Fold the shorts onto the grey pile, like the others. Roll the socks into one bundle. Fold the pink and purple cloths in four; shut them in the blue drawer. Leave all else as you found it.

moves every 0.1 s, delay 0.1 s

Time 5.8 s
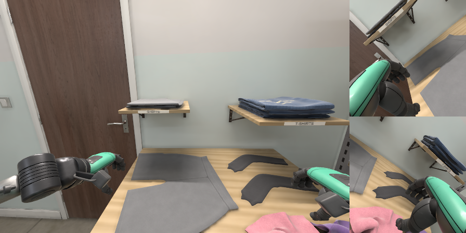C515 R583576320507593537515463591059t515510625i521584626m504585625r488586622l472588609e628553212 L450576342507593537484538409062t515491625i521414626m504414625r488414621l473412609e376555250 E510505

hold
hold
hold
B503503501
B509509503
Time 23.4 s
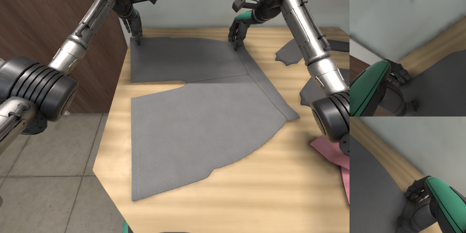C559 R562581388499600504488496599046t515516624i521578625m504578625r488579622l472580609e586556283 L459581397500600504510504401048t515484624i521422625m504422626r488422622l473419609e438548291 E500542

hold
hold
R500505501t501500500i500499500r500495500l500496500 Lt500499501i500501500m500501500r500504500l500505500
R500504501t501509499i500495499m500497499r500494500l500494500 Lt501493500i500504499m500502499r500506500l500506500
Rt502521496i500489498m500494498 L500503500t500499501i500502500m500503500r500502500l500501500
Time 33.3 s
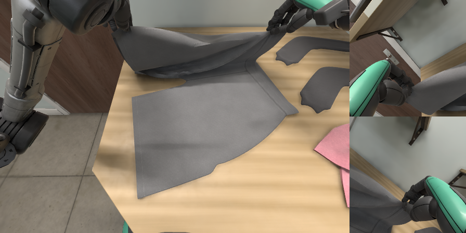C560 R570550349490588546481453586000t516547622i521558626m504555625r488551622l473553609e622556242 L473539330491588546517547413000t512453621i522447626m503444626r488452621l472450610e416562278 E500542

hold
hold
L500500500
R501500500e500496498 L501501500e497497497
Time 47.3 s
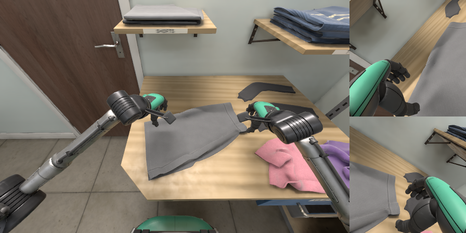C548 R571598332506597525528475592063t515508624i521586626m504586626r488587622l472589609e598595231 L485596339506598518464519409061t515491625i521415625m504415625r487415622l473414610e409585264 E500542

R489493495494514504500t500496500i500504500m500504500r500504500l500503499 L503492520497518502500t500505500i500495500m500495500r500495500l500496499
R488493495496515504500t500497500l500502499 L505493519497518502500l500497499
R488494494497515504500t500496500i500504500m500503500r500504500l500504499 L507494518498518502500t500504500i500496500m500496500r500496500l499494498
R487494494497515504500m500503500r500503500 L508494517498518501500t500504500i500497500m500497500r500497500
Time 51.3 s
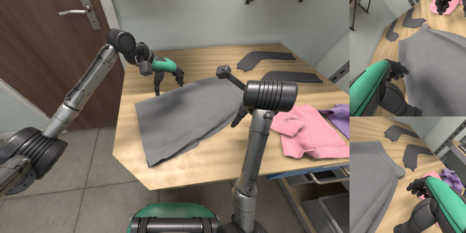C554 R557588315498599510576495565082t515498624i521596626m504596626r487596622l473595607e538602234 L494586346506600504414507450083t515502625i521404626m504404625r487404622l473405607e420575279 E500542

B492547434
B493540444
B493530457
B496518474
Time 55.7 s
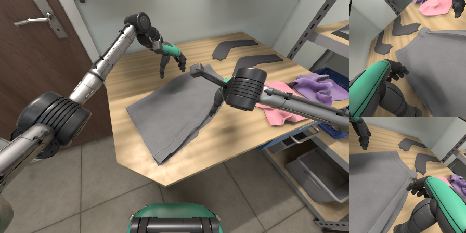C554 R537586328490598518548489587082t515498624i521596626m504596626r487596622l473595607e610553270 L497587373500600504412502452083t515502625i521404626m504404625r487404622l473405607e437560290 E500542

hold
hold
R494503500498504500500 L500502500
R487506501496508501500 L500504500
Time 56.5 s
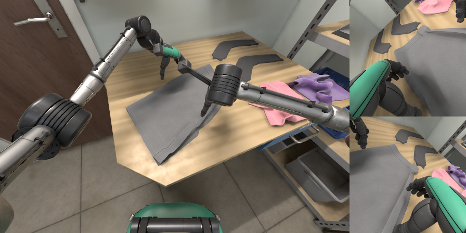C554 R531589328490599513560495580082t515498624i521596626m504596626r487596622l473595607e602556276 L497590373500600504412502452083t515502625i521404626m504404625r487404622l473405607e438561290 E500542

R490504500497507500500 L500503500
hold
hold
hold
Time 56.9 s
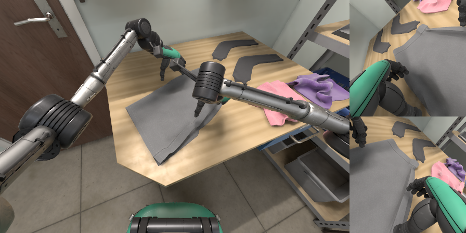C554 R528591328491599510567498574082t515498624i521596626m504596626r487596622l473595607e595559280 L497591373500600504412502452083t515502625i521404626m504404625r487404622l473405607e438562290 E500542

hold
R500501500 L502501497499499500500
R499502500 L503503494498499500500
R499505500 L506505491496497499500
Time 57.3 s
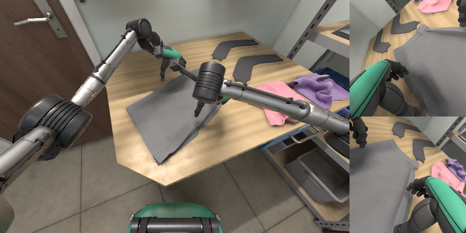C554 R528591328491599510567498575082t515498624i521596626m504596626r487596622l473595607e595559280 L497591372500600503412502452083t515502625i521404626m504404625r487404622l473405607e438562290 E500542

R499508500 L507508490494496498500
R500511500 L506511491494496497500
R500513500 L504513494495497498500
R500515500 L502515497497498499500
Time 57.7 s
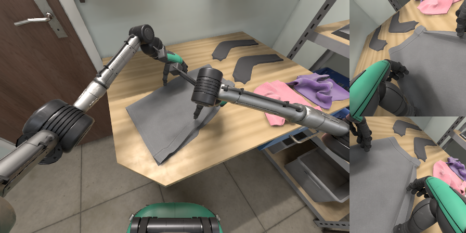C554 R527595328491599510567498575082t515498624i521596626m504596626r487596622l473595607e595560280 L499595369503600496415501448083t515502625i521404626m504404625r487404622l473405607e438564289 E500542

R500515500 L501515499
R500512500e502501498 L500512500
R500508500 L500508500
R500504499 L500504500
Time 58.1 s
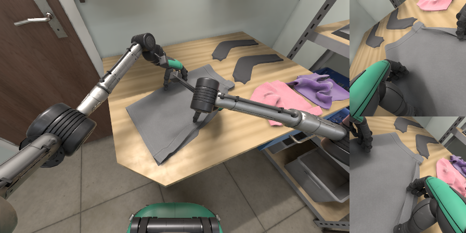C554 R527601328491599510567498575082t515498624i521596626m504596626r487596622l473595607e595562279 L500600368504600494415500447083t515502625i521404626m504404625r487404622l473405607e438566288 E500542

hold
Rm500501500 L500500500
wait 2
R500502500 L500502500
R500504500 L500504500
R500504500
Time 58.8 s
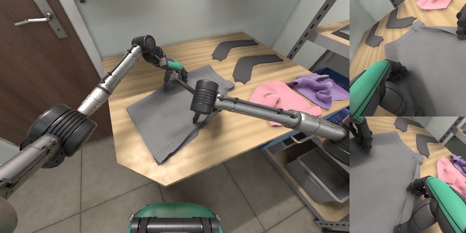C554 R527601328491599511567498575082t515498624i521596626m504596625r487596622l473595607e596562279 L500602368504600494415500447083t515502625i521404626m504404625r487404622l473405607e439567287 E500542

hold
Rt501499500 Lt501500499
Ri499500499m500501499 L500501500
hold
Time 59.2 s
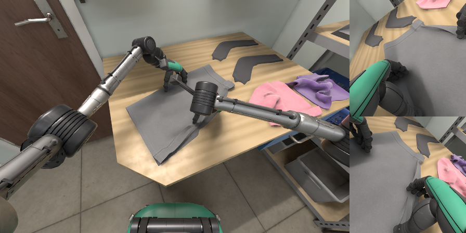C554 R527602328491599511567498575082t515498624i521596626m504596625r487596622l473595607e596562279 L500602368503600494415500447083t515502624i521404626m504404625r487404622l473405607e439567287 E500542

hold
Ri500501500 Lt501500500
R500502500m500501501 L500501500m501499500
R500504500 L500504500
R500505500 L501505500t500500501
R500505500
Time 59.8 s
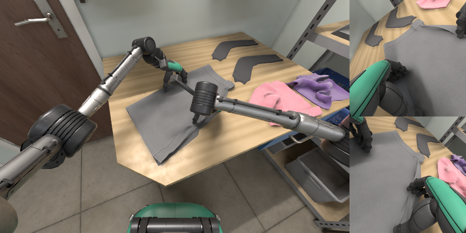C554 R527603329491599511566498575083t515498624i521596625m504596625r487596622l473595607e596562279 L500603369504600495416500446083t515503624i521404626m504404625r487404622l473405607e439567287 E500542

hold
hold
hold
Rt500501500i500498500m500499500r500496500l500499501 Lt501500500m500501500r500503500l500501500
Rt500508501i500495501m500497500r500494500l500497501 Lt501491501i500505500m500503500r500506500l500503501
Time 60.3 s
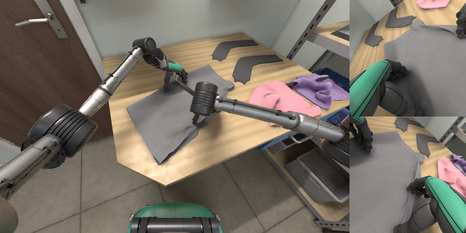C554 R527603329491599511567498575083t515498624i521596625m504596625r488595622l473595607e596562279 L500603369503600495416500446084t514503625i521404626m504404625r487404622l473406607e439567288 E500542

Rt501516501i500491501m500495500 Lt501480501i500510501m500506500
Rt501520501i500490501m500494501r500497500l500498501 Lt501473500i500513501m500508500l499500500
Rt501527499i500487500m500492500r500498500l500498501 L500504500t502468498i499515500m500510500r500503500l499499500
R501505501t501525498i500488500m500491500r500496500l500497501 Lt502476497m500509500r500505500l499501500
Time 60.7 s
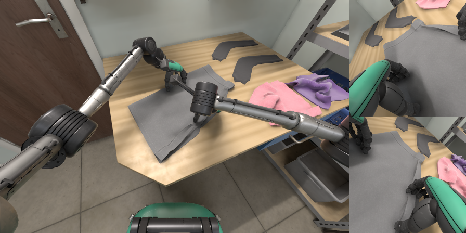C554 R527602329491599511566498575066t515508625i521587626m504593625r488590622l473592608e596562279 L500603369503600495415500447060t515488625i521415626m504410625r487410622l473411609e439567288 E500542

Rt501523496i500488499m500489500r500494500l500494501 L500505501t501482496i500512498m500512499r500509500l500506500
Ri500488498m500485499r500489500l500490500 Lt500492497i500511498m500514499r500513500l500512500
Rt499505498m500486499r500486500l500486500 Lt500499500i500507499r500516500l500515500
Rt499498500m499489500r500487500l500488500 Lt499504501m500508500r500513500l500511500
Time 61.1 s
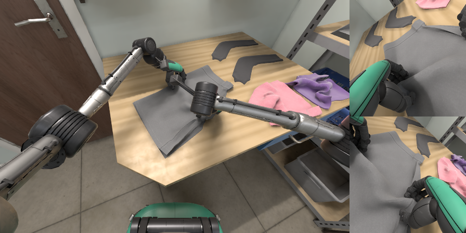C554 R527603329491599511567498575028t517532622i521570624m505579624r488578622l473579609e596562279 L500603368504600495415500447026t516468622i521430624m504425624r487424622l473423609e439567287 E500542

Rt499495501i500499500m499493501r500490500l500491500 Lt499505501r500509500l500508500
Rt499495502i500501501r500495500 Lt499505501
Rt499492501i500505501m500499500r500502500l500502501 Lt499508502i500496501m500499501r500498500l500498501
Rt499486501i500512501m500505500r500511500l500510501 Lt499515502i501489501m500492501r500488500l500489501
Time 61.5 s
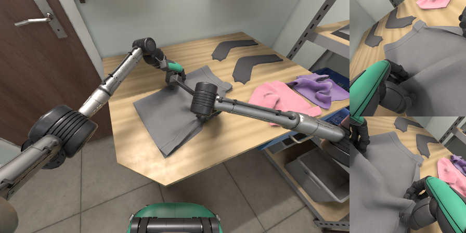C554 R527603329491599511567497575031t516527623i521570625m504577625r488570622l473572610e595562279 L500603369504600495415501447028t516472623i520430625m504428625r487432622l472430610e439567287 E500542

Rt499482501i500515501m500509501r500512500l501513500 Lt499519502i501485501m500487501l501486500
Rt499483501i500513500m500508501r500512500l500512499 Lt500519501i500487500m500488501r500488500l500486499
Rt499486501i499510500m500507501r500508500 Lt500516500m499490500r500491500
Rt499489500i499507500m500506501 Lt500513499m499493500
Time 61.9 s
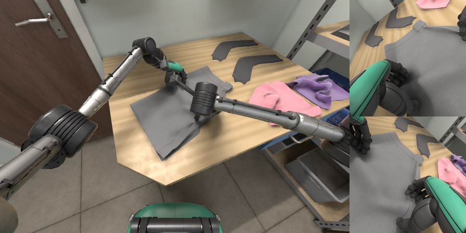C554 R527603329491599511567498575059t515510625i521585625m504584625r488584622l473587610e596562279 L500603369504600495415500447059t515489625i521415625m504416625r487417622l472412610e439567288 E500542

Rt499491500i499505500
Rt500499500i500499500m500500501r500498500l500498500 Lt501501500i500503500m500501500r500502500
Rt500506500m500499500r500496500l500496500 Lt501491500r500505500l500505500
Rt501519499i500492500m500496500 Lt501480499i500508500m500505500
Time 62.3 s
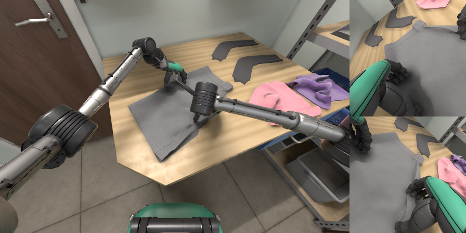C554 R527602329491599511567498575065t515506625i521587626m504585625r488585622l472586610e596562279 L500603369504600495415500447065t515495624i521415625m504414625r487415622l472412610e439567288 E500542

Rt502530496i500487499m500493499 Lt502470496i500512499m500507499
Rt502535492i499483498m500489498r500497500l500498500 Lt502472495i500514498m500509499r500504500l500503499
Rt501525493i500485498m500487499r500492500l500493500 Lt501483497i500511499m500509500r500507500l500507500
Rt500508498i500491499m500489500r500489500l500490500 Lt500497500m500508500r500509500l500509500
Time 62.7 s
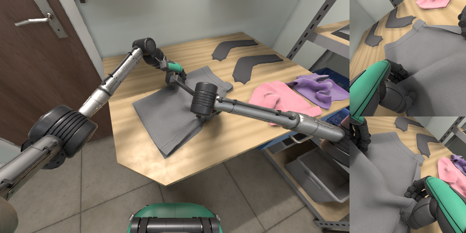C554 R527603329491599511567498575024t517537620i521573624m504579623r488581622l472582610e596562279 L500603368504600495415500447026t517465621i521428624m504421624r487421622l472419609e439567287 E500542

Rt499496503i500497500r500490500l500490500 Lt499504502m500506501r500509500l500509500
Rt499493503l500495500 Lt499506502i500501500r500505500l500505500
Rt499488503i500504501m500499501r500501500l500502500 Lt499510503i500496501m500500501r500499500l500498500
Rt498482503i500508501m500503501r500507500l500507500 Lt499515502i500492501m500497500r500493500l500493500
